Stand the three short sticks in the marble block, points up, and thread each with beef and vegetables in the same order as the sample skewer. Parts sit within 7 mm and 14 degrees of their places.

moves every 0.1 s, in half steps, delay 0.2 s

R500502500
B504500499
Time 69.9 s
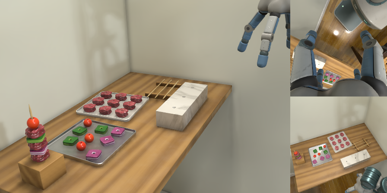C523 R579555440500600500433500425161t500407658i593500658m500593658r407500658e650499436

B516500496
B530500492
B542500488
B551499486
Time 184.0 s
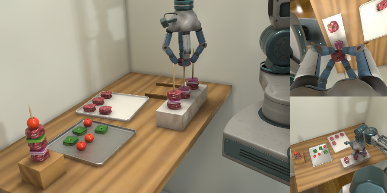C523 R528580502500600500497500600037t500472657i528500657m500527657r471500657e598499492

R501568502i493502497r507502497
R500550500i493502498r507502498
R500526500i493502498r507502498
R500510500i493502498r507502498
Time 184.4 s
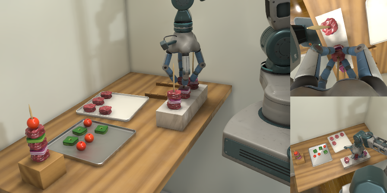C523 R528594502500600500497500600037t500472657i529500657m500527657r471500657e593499492

Ri493502497r507502497
Ri493502497r507502497
Ri493502497r507502497
R500500500t500502499i496501499m500498499r503501499
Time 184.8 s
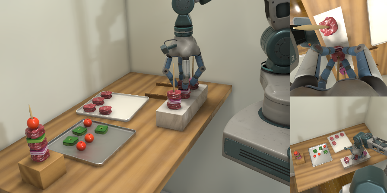C523 R528595502500600500497500600037t500472657i529500657m500527657r471500657e592499492

R500498500t500499500i500500501m500501500r500500501
R500484500t500498500i502500500m500502500r498500500
R500460500t500496500i504500500m500504500r496500500
R500434500m500503500
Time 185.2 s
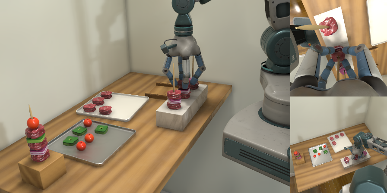C523 R528594502500600500497500600039t500470658i530500658m500529657r469500658e593499492

R500410500i502500500r499500500
R494398502m500502500
R484396500
R457422501499498498500
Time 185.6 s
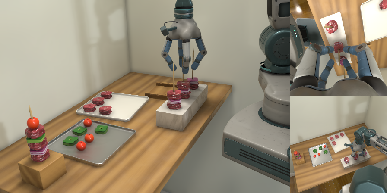C523 R528579502499600500497500600045t500467657i533500658m500532657r467500658e598499492

R420466504499494498500
R396508507499492498500
R390534506500492500500
R396546505502494501500
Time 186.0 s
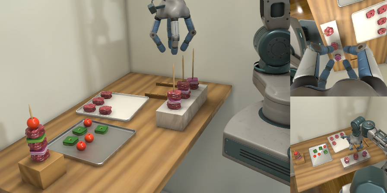C523 R516565503500600500494500600047t500467657i533500658m500533657r467500658e591499492

R400554504502494501500
R402562503501492502500
R404568504501492502500
R408570503501492502500
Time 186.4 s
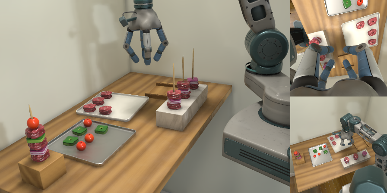C523 R495574503500600500489500599047t500467657i533500658m500533657r467500658e569502494

R410574503501492502500e408548505
R412576504501492502500
R412578504501492502500
R418580503501492502500
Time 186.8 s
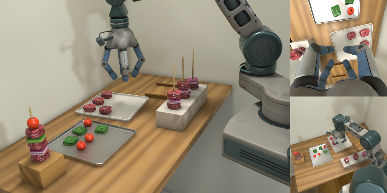C523 R476589504501600500484500599047t500467657i533500658m500533657r467500658e548510495

R431584504501494502500
R453568504
R478538502
hold
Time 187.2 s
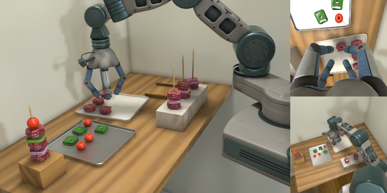C523 R459606505501600499479501598047t500467657i533500658m500533657r467500658e528524496

R500502500501498502500
hold
hold
R500518500
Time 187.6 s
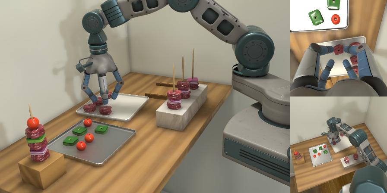C523 R458607505500600500478500598047t500467657i533500658m500533657r467500658e527524496

R500534500
R500542500
R500542500
R500536500
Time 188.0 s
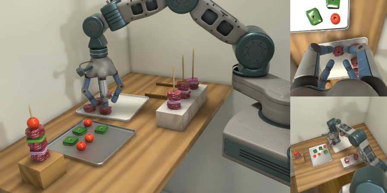C523 R458613505500600500478500598047t500467657i533500658m500533657r467500658e526526496

R500528500
R500516500
hold
hold
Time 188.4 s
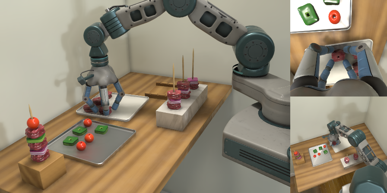C523 R458618505500600500478500598047t500467657i533500658m500533657r467500658e525528496

Rt500505500i495500500m500496500r506500500
hold
Rt500505500i495500500m500496500r506500500
Rt500505500i500500499m500496500r501500499
Rt500500499i500500499m500496500
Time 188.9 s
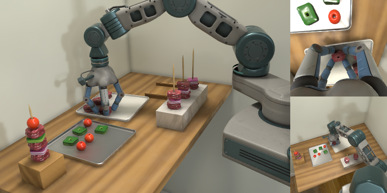C523 R458618505500600500478500598038t500472658i530500658m500529657r470500658e525528496

Rt500501500i497500499m500500501r503500499
Rt500504498i492500498m500496498r509500497
Rt500506498i491500497m500495497r510500497
R502496501m500494497r509500497
R518464504
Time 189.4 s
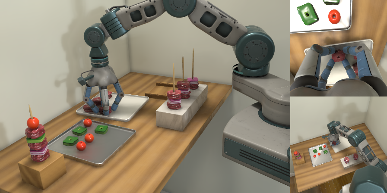C523 R458618505500600500478500598036t500473657i530500658m500528657r471500658e525528496

R536430509500502500500i493500498
R560420517e569450509
R576428523500502500500e582450512
R585432525e586450511
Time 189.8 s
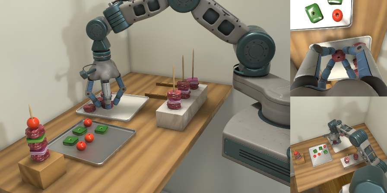C523 R463608507499600500479500598036t500473657i529500657m500528657r472500658e534520497

R587432525499504498500e587454508
R587434525
R587438525
R587440525499502498500
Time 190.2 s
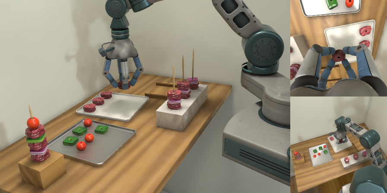C523 R481593512499600500481499598036t500473657i529500658m500528657r472500658e553510499

R587442525499504498500
R587444525
R587446525499502498500
R587450525499502498500
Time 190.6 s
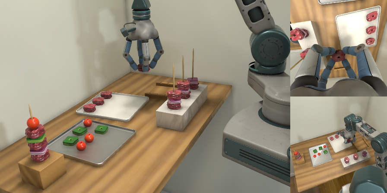C523 R499580517499600500483499598036t500473657i529500658m500528657r472500658e571503498

R588452527499502498500
R588456527499504498500
R587458525
R587460525
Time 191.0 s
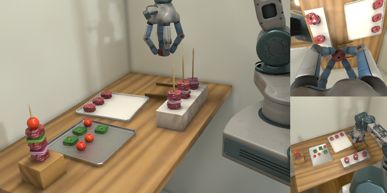C523 R518569523499600500484499599036t500473657i529500658m500528657r472500658e588500496

R587462525499502498500
R587466525
R581470524499502498500
R550482516499502498500
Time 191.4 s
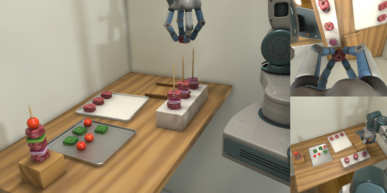C523 R536560528499600500486499599036t500473657i529500658m500528657r472500658e602499492

R518496506
hold
hold
hold
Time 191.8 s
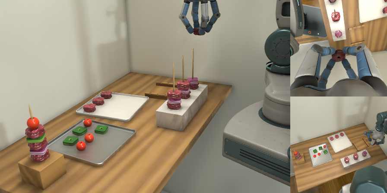C523 R545557531499600500487500599036t500473657i529500658m500528657r472500658e606498491

R487514483
R477524467
R473530460
R476532463
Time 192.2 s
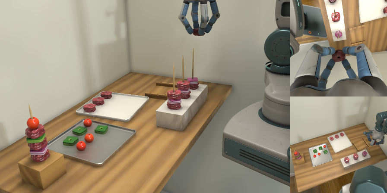C523 R544559528500600500487500599036t500473657i529500658m500528657r472500658e605498491

R485534475
R493534487
R497536497
R500542500
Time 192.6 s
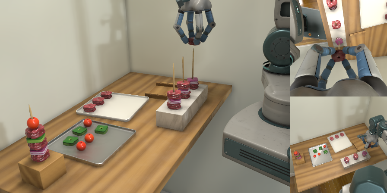C523 R540564522500600500487500599036t500473657i529500658m500528657r472500658e605498491

R500562500
R498580501
R498590501
R498588501
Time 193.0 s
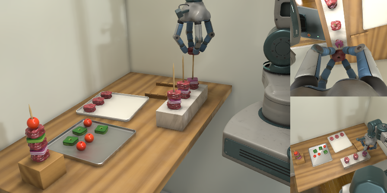C523 R539576522500600500487500599036t500473657i529500658m500528657r472500658e603499492

R500574500
R501554502
R501528502
R500510500
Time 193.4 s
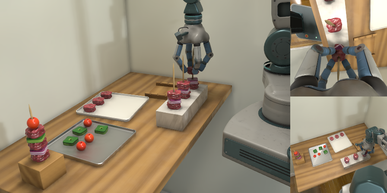C523 R539592522500600500487500599036t500473657i529500658m500528657r472500658e599499493

hold
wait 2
R500500500t500502499i496500499m500497499r504500499
R500494500t500499500i501500500m500499500r501500500
R500474500t500498500i502500500m500502500r498500500
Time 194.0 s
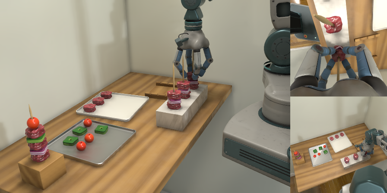C523 R539595522500600500487500599036t500473657i529500658m500528657r472500658e598499494

R500450500t500496500i504500500m500504500r496500500
R500422500m500504500
R500404500t500497500m500502500
R490396494t500498500i500500499m500501500
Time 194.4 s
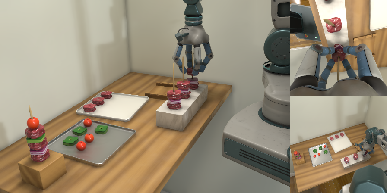C523 R539589522500600500487500599040t500471657i532500658m500530657r469500658e600499493

R476404486m500501500e495500505
R448440468
R425478451
R407506444
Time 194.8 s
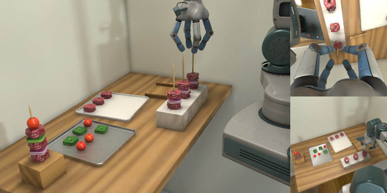C523 R536568520499600500487499599046t500467657i533500657m500532657r467500658e603498491

R404520442
R411530445500502500500
R411536445
R412542447
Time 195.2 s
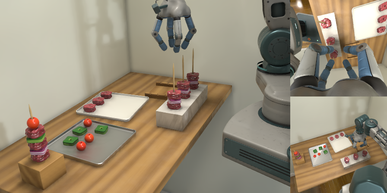C523 R516567508500600500487500599046t500467657i533500657m500533657r467500658e585500494

R414546448
R416550448
R418554449
R419556451
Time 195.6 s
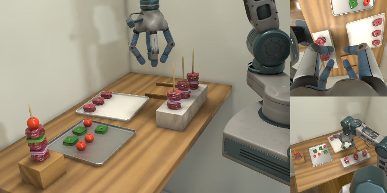C523 R498576496501600500488500599046t500467657i533500657m500533657r467500658e567503492

R419560451
R421562450
R423562452501502502500e422540477
R424562454
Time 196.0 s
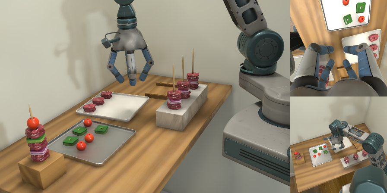C523 R481588486501600500488500599046t500467657i533500657m500533657r467500658e548508488

R424564456
R431570458
R444570467
R469546483
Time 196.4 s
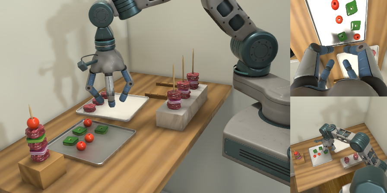C523 R465601476501600500489500599046t500467657i533500657m500533657r467500658e531518482

hold
R501502502
hold
hold
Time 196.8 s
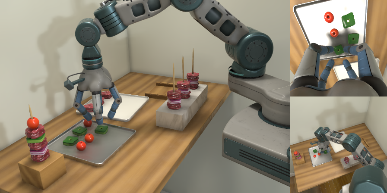C523 R459608472500600501489500599046t500467657i533500657m500533657r467500658e527521480

R501518502498494501500
R499534502498490501500
R499542502500490500500
R500540500
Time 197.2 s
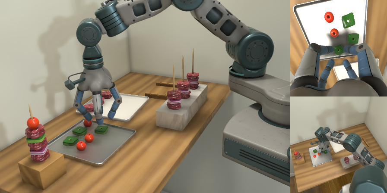C523 R459609472500600500487500599046t500467657i533500657m500533657r467500658e527521480

R500534500
R501526502500498500500
R501516502
hold
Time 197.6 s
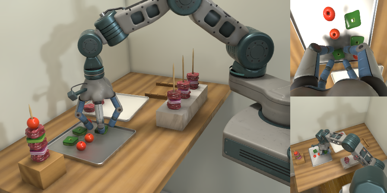C523 R459618472500600500482500598046t500467657i533500657m500533657r467500658e524525480

R500502500
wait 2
Rt500505500i496500500m500496500r506500499
hold
Rt500505500m500496500r506500499
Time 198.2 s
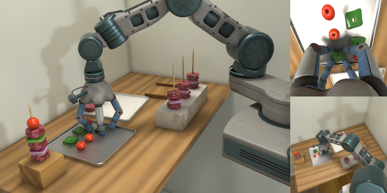C523 R459619472500600500481500598046t500467657i533500657m500533657r467500658e524525480

Rt500505500i496500501m500496500r505500500
Rt500500501m500500501r499500500
Rt500502499i498500499m500497499r502500499
Rt500504498i495500497m500493497r507500497
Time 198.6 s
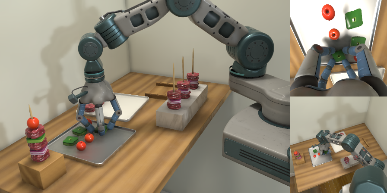C523 R459619472500600500482500598038t500473658i529500658m500529658r472500658e524525480

Rt500503498i497500498m500495498r506500498
R500488500
R500462500r504500499
R506434500
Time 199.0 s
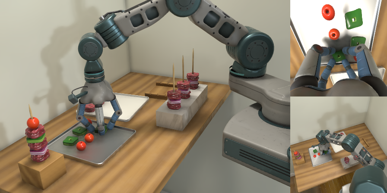C523 R459618472500600500482500598036t500473657i529500657m500528657r473500657e524525480

R518414504e537466507
R537408507500502500500e553462511
R557416514500506500500t500503499i496500498m500495498r505500498
R572426516500508500500i495500498m500494498r506500498
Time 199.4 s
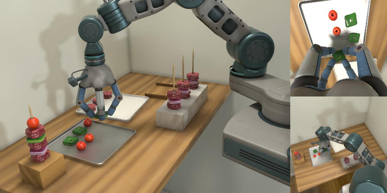C523 R462601473500600500482500598036t500473657i529500657m500528657r473500657e532518482

R581432518499508498500
R584436519499506498500i496500499
R584438519499506498500
R586440519499508498500
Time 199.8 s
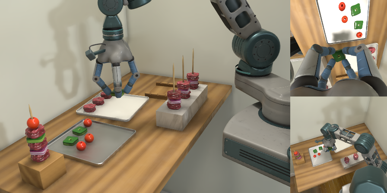C523 R479586477499600500487500599036t500473657i528500657m500528657r473500657e550508485

R586440519499508498500
R586442519501506498500
R584444519501506498500
R583446517499506498500
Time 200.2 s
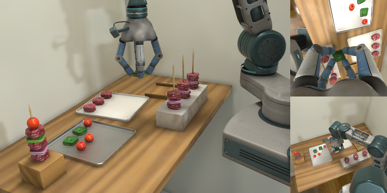C523 R497573481499600500492500600036t500473657i528500657m500528657r473500657e569501489

R582448520499506498500
R584454519499506498500
R583464517499506498500
R566476514499506498500
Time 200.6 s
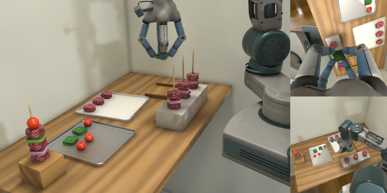C523 R512562485498600500496500600036t500473657i528500657m500528657r473500657e583499490

R533490508
hold
hold
R500502500499500498500
